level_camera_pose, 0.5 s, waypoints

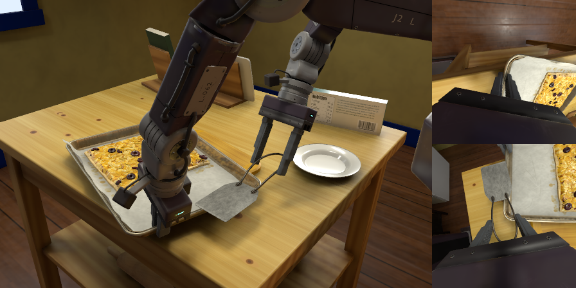R 121 446 752, -31 88 -35, -74 0 67, 60. L -101 494 598, -14 93 35, -52 -37 77, 10. Camera 535, 0 47 88, 100 -1 0
R530612438469588465426500567060 L475624399486593535448463577010

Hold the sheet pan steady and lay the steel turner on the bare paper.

R505615443459588477452500587050 L475624399487593534448464578000
